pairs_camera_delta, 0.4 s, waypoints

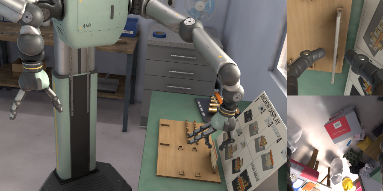R -361 49 1065, -8 89 44, 82 -19 54, 126, tips 0 -75 145, 23 74 147, 0 74 147, -23 74 147. L 282 196 1239, -16 88 44, 98 18 0, 27, tips 0 23 145, 23 -102 129, 0 -21 146, -23 -103 129. Camera 788, 8 -89 -44

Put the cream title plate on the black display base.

R: position x=+0 y=+0 z=+0 | L: position x=-1 y=+16 z=+7 rotation rx=-0.1 ry=+0.1 rz=-0.1 grip=-13 thumb thumb_x=+0 thumb_y=-4 thumb_z=+0 index index_x=+0 index_y=+0 index_z=-1 middle middle_x=+0 middle_y=+4 middle_z=+0 ring ring_x=+0 ring_y=+0 ring_z=-1
